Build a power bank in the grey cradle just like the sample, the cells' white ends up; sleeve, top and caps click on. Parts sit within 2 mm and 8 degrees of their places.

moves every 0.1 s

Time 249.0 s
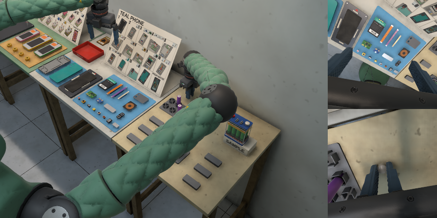C545 R531771537500600500568500573017e537668418 L435702554500600500593500462110e314665519

R497468491
R495461480
R493464466
R491475454
R490483448
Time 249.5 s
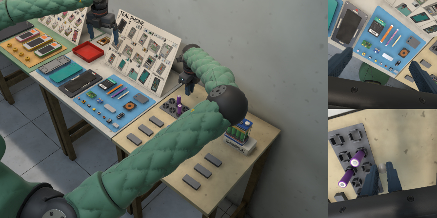C545 R529755524500600501568499573017e542658403 L435702554500600500593500462110e314665519

R489486446
R489488447
R489487445
R489487445
R489487444
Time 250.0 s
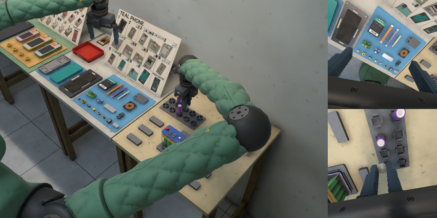C545 R523749495500600501568499573017e549653377 L435702554500600500593500462110e314665519

R489487445
R489487444
R489487445
R490488447
R489488448e509517458
